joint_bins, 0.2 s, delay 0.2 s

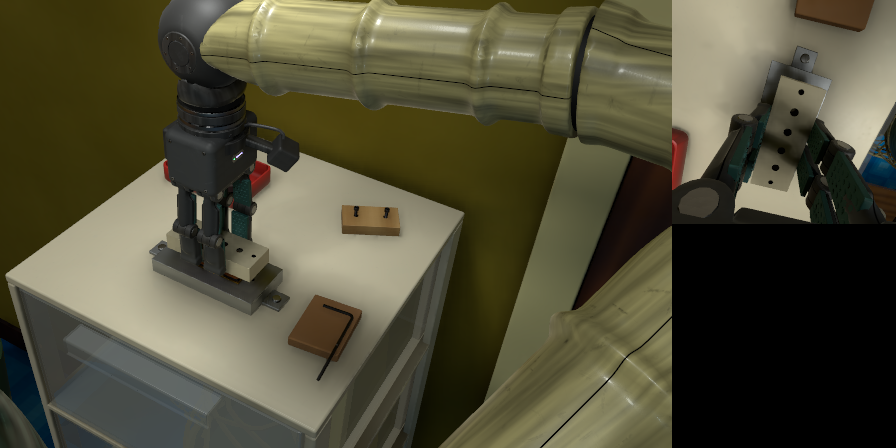R joints 127 28 78 123 -59 -79 -2, 498 40 933, -1 -1 -100, -100 -1 1, 37. Torso joints 417. Camera 15 -325 1446, 71 33 -63, 47 -88 7

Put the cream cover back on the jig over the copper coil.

128 128 127 127 128 128 131 1 128
